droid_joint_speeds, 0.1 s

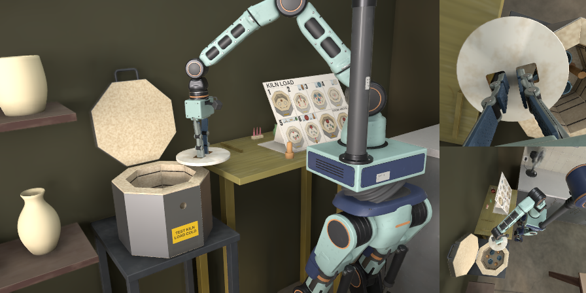R joints -54 32 -2 95 1 53 14, 341 416 994, 0 0 -100, -62 79 0, 17. Torso joints 397. Base. Camera -823 891 1370, 87 -40 -28, -43 -90 -5

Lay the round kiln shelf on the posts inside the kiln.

[-0.23, 0.32, -0.15, -0.54, 0.09, 0.32, 0.77, 1.00, 0.000, 0.000, 0.000, 0.00]
